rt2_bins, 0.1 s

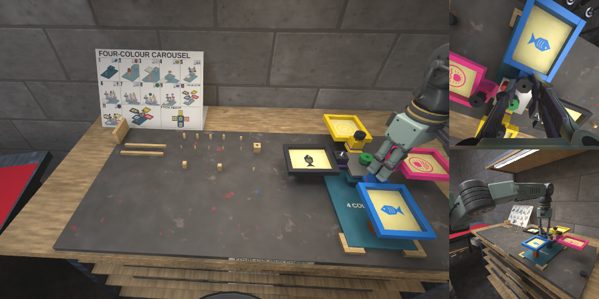R 613 -353 167, 0 0 -100, -43 90 0, 29. Base. Camera 239 5 553, 73 5 -68, 7 -100 0

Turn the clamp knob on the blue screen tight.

0 128 128 128 128 128 160 166 128 128 128
